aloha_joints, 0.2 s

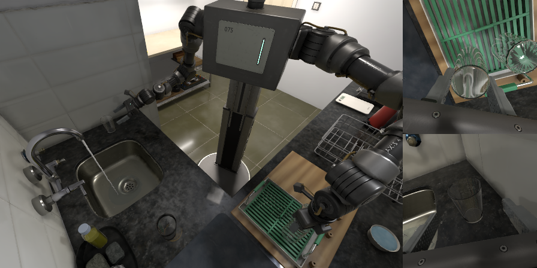R joints -28 18 21 106 10 -23 -151, 374 -596 938, 76 -52 -39, -56 -83 0, 105. L joints 93 46 -127 86 -56 5 -9, 530 421 987, 0 0 -100, -64 77 0, 53. Torso joints 917. Base. Camera 876 198 1637, -63 -31 -72, -46 89 3
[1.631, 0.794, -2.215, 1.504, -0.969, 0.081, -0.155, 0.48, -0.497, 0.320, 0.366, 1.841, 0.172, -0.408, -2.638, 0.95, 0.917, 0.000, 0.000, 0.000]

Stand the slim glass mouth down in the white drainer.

[1.628, 0.793, -2.215, 1.500, -0.967, 0.081, -0.156, 0.39, -0.487, 0.325, 0.365, 1.828, 0.170, -0.405, -2.636, 0.95, 0.917, 0.000, 0.000, 0.000]
